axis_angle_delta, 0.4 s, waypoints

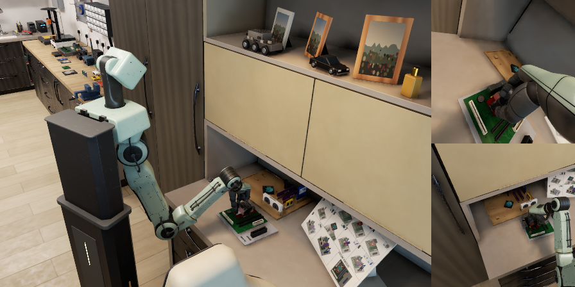R 488 -221 90, 0 0 -100, 100 7 0, 14, tips 17 32 148, 24 77 150, 8 54 84, -13 51 75. Base. Camera -702 -895 1148, 73 49 -47, 56 -83 1

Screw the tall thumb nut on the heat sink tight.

position: 0.0 0.0 0.0; gripper: 0.0; thumb: -1.2 1.3 0.0; index: 1.2 -1.2 -0.1; middle: 0.0 0.0 -0.1; ring: 0.0 0.0 0.0
base: 0.0 0.0 0.0
